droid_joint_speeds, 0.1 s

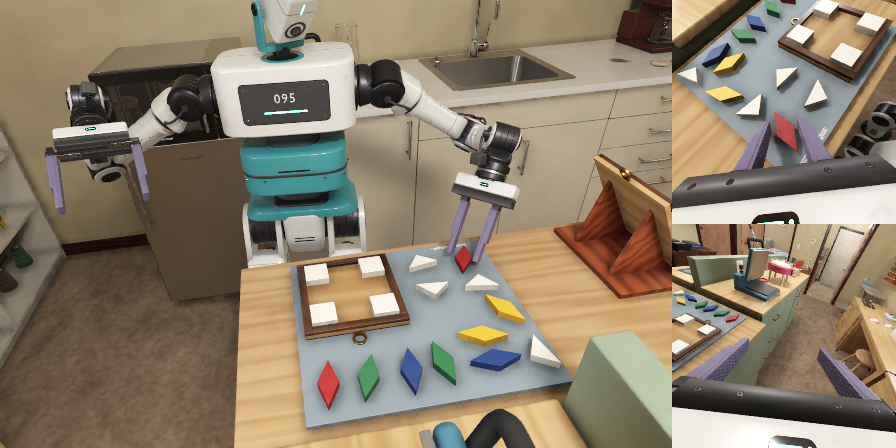R joints -7 56 45 141 -101 76 5, 433 -322 269, 84 31 -44, 40 -91 11, 128. L joints -23 51 36 124 -101 83 -28, 384 374 42, 44 -36 -82, -63 -78 0, 49. Torso joints 355. Base. Camera 1144 90 669, -82 1 -57, 5 100 -6

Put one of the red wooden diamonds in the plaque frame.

[0.00, 0.00, 0.00, 0.00, 0.00, 0.00, 0.00, 0.00, 0.00, 0.00, 0.00, 0.00, 0.00, 0.00, 0.00, 0.77, 0.000, 0.000, 0.000, 0.00]
